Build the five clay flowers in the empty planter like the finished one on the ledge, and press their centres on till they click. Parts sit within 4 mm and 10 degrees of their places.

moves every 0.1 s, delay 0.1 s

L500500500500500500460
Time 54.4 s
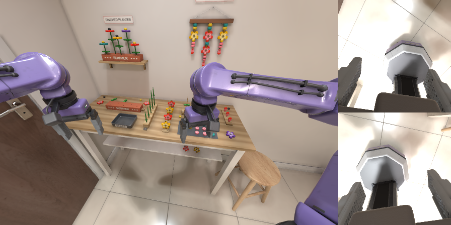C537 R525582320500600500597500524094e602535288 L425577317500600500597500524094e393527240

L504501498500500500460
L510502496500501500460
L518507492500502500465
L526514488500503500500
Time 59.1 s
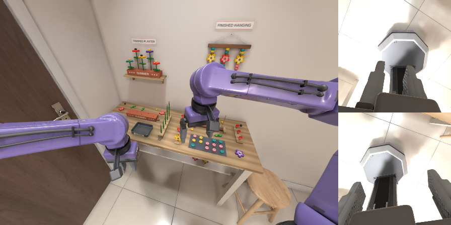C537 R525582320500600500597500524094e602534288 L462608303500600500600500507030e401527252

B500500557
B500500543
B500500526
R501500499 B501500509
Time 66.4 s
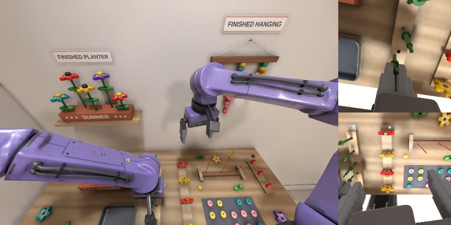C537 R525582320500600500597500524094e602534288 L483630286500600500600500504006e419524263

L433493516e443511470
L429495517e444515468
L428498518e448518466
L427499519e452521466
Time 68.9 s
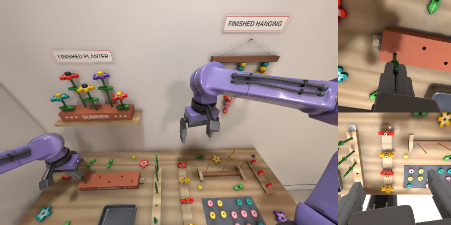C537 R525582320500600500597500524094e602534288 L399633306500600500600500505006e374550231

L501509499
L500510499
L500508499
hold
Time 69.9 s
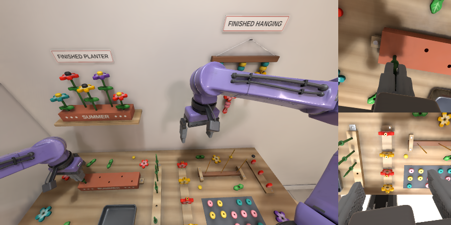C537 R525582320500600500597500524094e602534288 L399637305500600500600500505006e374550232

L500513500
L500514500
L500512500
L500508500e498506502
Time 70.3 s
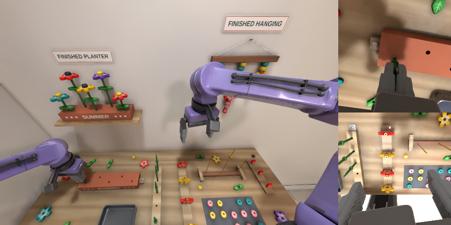C537 R525582320500600500597500524094e602534288 L399640305500600500600500505006e374551233

L500505500501500500520e498505500
Le498504499
hold
hold
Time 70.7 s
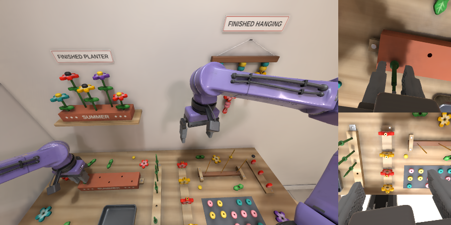C537 R525582320500600500597500524094e602534288 L399642305500600500600500505026e374553233

R498501497500501500460 L500495500
R494504492500502500460 L500488500
R487509484500504500460 L500477500
R480517475500508500476 L500465500
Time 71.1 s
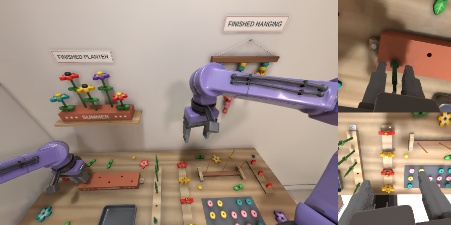C537 R524582319500600500597500523054e602534288 L399641305500600500600500505026e374552232

R475525468500512500500 L503461496
R471532462500515500500e482489504 L508462490500501500500e500493482
R469538459500517500500e477488506 L516471486501502500516
R467541457500518501500e472486507 L524480486503502500500
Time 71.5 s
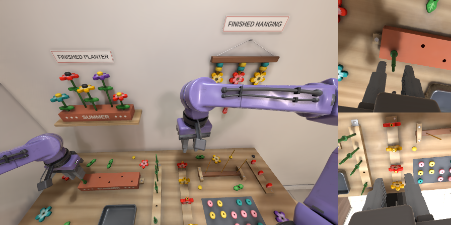C537 R517589310500600500599499512030e598531288 L400630304500600501600500505026e374549228

R467542456500519501500e466484507 L529491495506502500500
R467542456500519501500 L530501508510502500500
R466541456499519501500 L526512524514502501500
R464538455499518501500 L521521538519502501500
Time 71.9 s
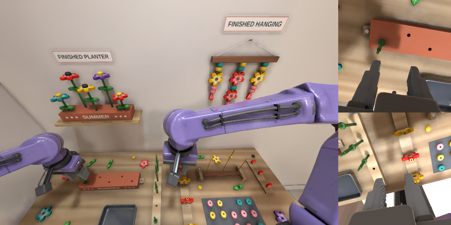C537 R507602296501600501600499492030e587526290 L408626302500600506600500503042e374548226

R462535455499518501500e440481499 L514529547520503500500
R461534454500518501500e435484495 L509534552521503500500e503511531
R465535459500518501500e436488494 L504538552515504500500e506512539
R471537466500516501500e441493493 L501540549507503500500e512511547
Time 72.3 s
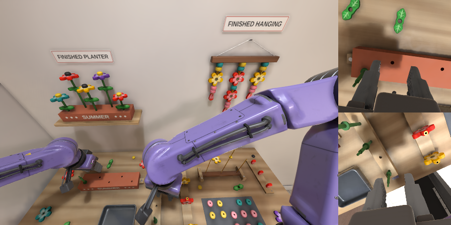C537 R495614282501600501596499472030e569519289 L413633315499597526600501500042e375549234

R480535477499513501500 L499539543498503500500e517511551
R488530487499510501500 L499536535491503499500
R494521494499507501500 L499529527488502499500
L500521518489502499500
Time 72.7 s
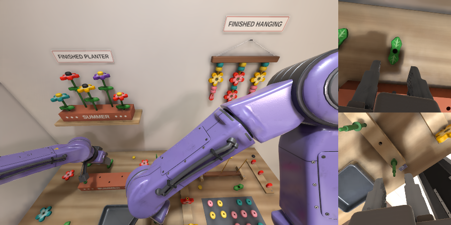C537 R488625273501600500590500457030e552517287 L413646329499596528600502497042e380552249

L500514511492501499500
hold
hold
hold
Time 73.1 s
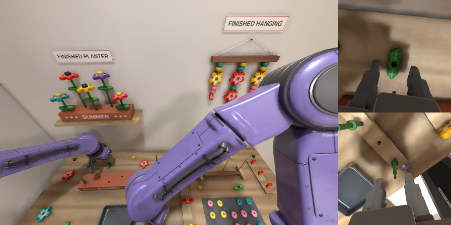C537 R487628272500600500589500454030e549518287 L413651334501598517600500496042e384555258

hold
L500505500
L500511499
L500517499
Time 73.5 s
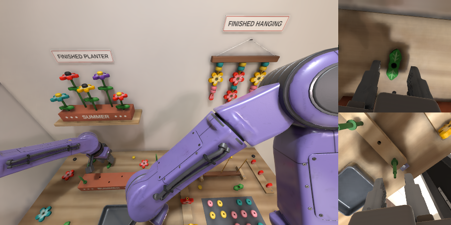C537 R487628272500600500589500454030e549518287 L413652334501598517600500496042e384555258

L500519500500501501500
L500515500
L500511500
L500505500501500500500
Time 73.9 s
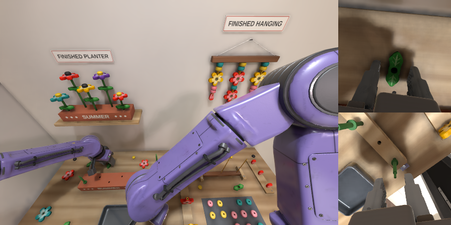C537 R487628272500600500589500454030e549518287 L413658334501599517600500495042e385557260

L500502500
hold
L500500500500500500460
L500500500500500500460
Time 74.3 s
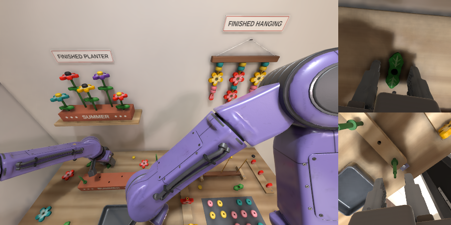C537 R487628272500600500589500454030e549518287 L413659334501598518600500495042e385557261

L500500500500500500460
hold
L500499500
L500494500500502500500
L500488499500504500500
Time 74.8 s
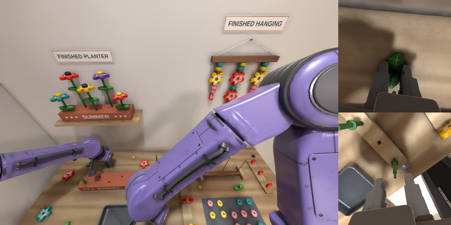C537 R487628272500600500589500454030e549518287 L413658334501598518600500495019e385557261

L501483497501510500500e492497488
L502481493501516500500e488499483
L502480488501521500500e486500480
R500500500 L502479485501524500500e485500477
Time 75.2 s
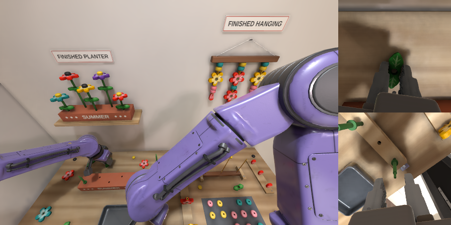C537 R487628272500600500589500454030e549518287 L413653333503598519599500483019e383557258

L502480481501525501500e485501475
L503482479501526501500
L503483478501527501500
L503484477500527501500
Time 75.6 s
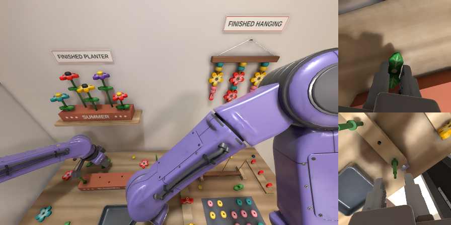C537 R487628272500600500589500454030e549518287 L414647327507598519590502457019e378557250

L503485476499527500500
L503485475499526501500
L503485476499526501500
L503484476499526501500
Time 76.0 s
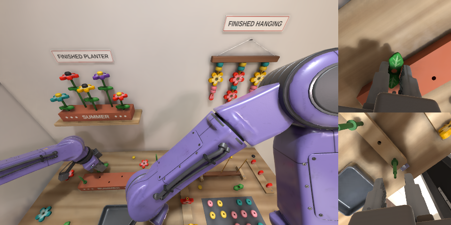C537 R487628272500600500589500454030e549518287 L415642319512598515574502432019e375558242

L502483477498527500500
L501482477498527500500e493507481
L500481479498527500500
L498480481499526500500
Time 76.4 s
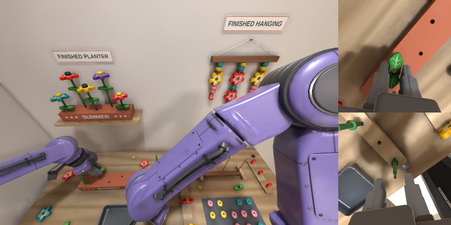C537 R487628272500600500589500454030e549518287 L416637312515598510550501414019e372559235

L494479484499526500500
L490479487499526500500
L486483491499525500500
L483486493499522500500
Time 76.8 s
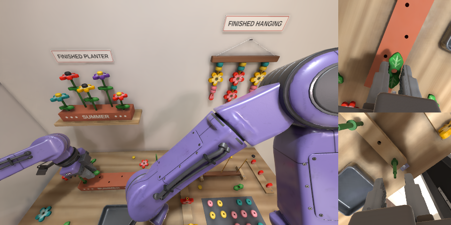C537 R487628272500600500589500454030e549518287 L414630307517598505523500403019e371560230

L481491495499516501500
L482494496500510501500
L486497498
hold
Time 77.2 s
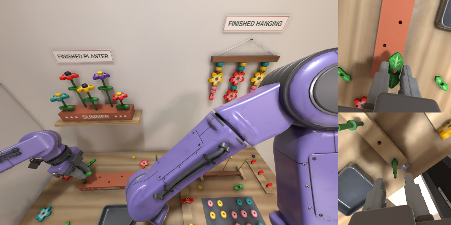C537 R487628272500600500589500454030e549518287 L408627305517598501506500400019e370561227

hold
hold
hold
L492502500
L484504500500500499500
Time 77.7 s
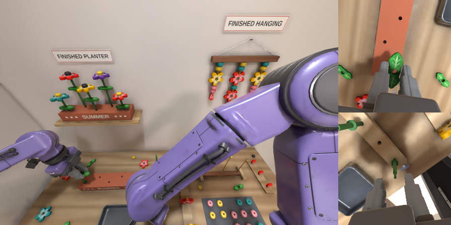C537 R487628272500600500589500454030e549518287 L407627305517599501505500400019e370562226

L479505500
L480507500
L487510500
L493514500
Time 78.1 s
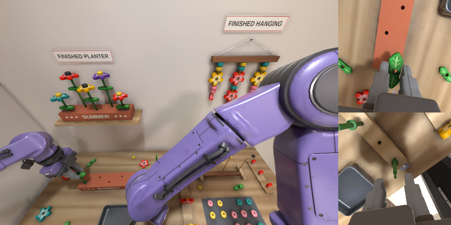C537 R487628272500600500589500454030e549518287 L401629305518598501505500400019e369564224

L498517500
L500518500
L500514500
hold
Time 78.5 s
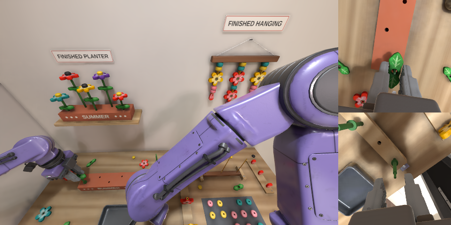C537 R487628272500600500589500454030e549518287 L400634305518598501505500400019e369565224

hold
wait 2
L500500500
L500498500
hold
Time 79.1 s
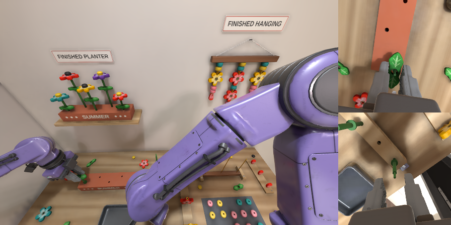C537 R487628272500600500589500454030e549518287 L399634305518598501505500400019e369565225

hold
L501501499
L501504499
hold
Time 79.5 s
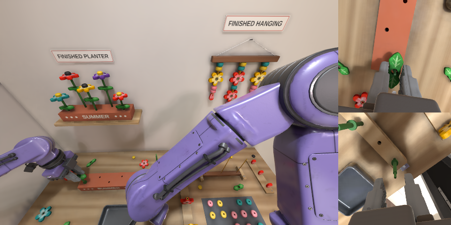C537 R487628272500600500589500454030e549518287 L400634305518598501505500400019e369565225

L500503500
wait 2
L500500500
L500498500
L500497500
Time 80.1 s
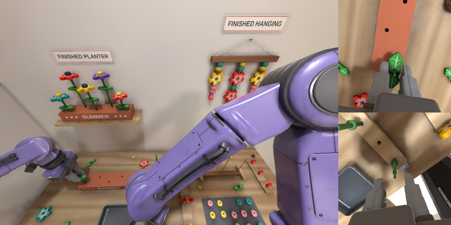C537 R487628272500600500589500454030e549518287 L400634305518598501505500400019e369565225

L500498500
L500501500
L500504500
L500505500
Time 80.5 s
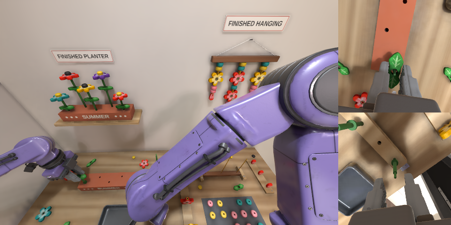C537 R487628272500600500589500454030e549518287 L400634305518598501505500400019e369565225

hold
hold
hold
L500498499
L500492499
